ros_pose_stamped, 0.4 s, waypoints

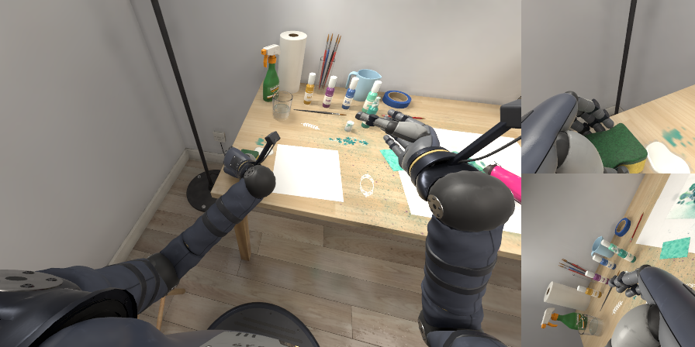R 522 -132 280, 70 71 -7, 66 -68 -32, 96, tips 15 -12 123, 21 106 124, 4 106 125, -13 107 122, -28 104 102. L 567 169 45, 69 -6 -72, -23 -96 -14, 49, tips 15 -13 125, 21 -79 126, 4 -77 125, -13 -74 122, -27 -74 109. Camera 124 18 528, 62 14 -77, 23 -97 0
right_pose: {position: {x: 0.5220, y: -0.1315, z: 0.2800}, orientation: {x: -0.712, y: -0.166, z: -0.578, w: 0.363}}
right_gripper: {position: 0.0960}
right_thumb: {thumb_x: 0.0149, thumb_y: -0.0120, thumb_z: 0.1231}
right_index: {index_x: 0.0211, index_y: 0.1056, index_z: 0.1242}
right_middle: {middle_x: 0.0039, middle_y: 0.1063, middle_z: 0.1253}
right_ring: {ring_x: -0.0126, ring_y: 0.1067, ring_z: 0.1216}
right_little: {little_x: -0.0282, little_y: 0.1043, little_z: 0.1022}
left_pose: {position: {x: 0.5670, y: 0.1689, z: 0.0448}, orientation: {x: -0.917, y: 0.136, z: -0.375, w: 0.023}}
left_gripper: {position: 0.0494}
left_thumb: {thumb_x: 0.0153, thumb_y: -0.0132, thumb_z: 0.1246}
left_index: {index_x: 0.0210, index_y: -0.0785, index_z: 0.1255}
left_middle: {middle_x: 0.0042, middle_y: -0.0768, middle_z: 0.1254}
left_ring: {ring_x: -0.0127, ring_y: -0.0737, ring_z: 0.1217}
left_little: {little_x: -0.0273, little_y: -0.0740, little_z: 0.1092}

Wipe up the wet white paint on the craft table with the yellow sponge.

right_pose: {position: {x: 0.5222, y: -0.1318, z: 0.2801}, orientation: {x: -0.711, y: -0.166, z: -0.578, w: 0.363}}
left_pose: {position: {x: 0.6371, y: 0.1419, z: 0.0518}, orientation: {x: -0.922, y: 0.101, z: -0.373, w: 0.037}}
left_gripper: {position: 0.0350}
left_thumb: {thumb_x: 0.0147, thumb_y: -0.0172, thumb_z: 0.1244}
left_index: {index_x: 0.0210, index_y: -0.0774, index_z: 0.1255}
left_middle: {middle_x: 0.0043, middle_y: -0.0762, middle_z: 0.1248}
left_ring: {ring_x: -0.0125, ring_y: -0.0712, ring_z: 0.1211}
left_little: {little_x: -0.0272, little_y: -0.0744, little_z: 0.1092}
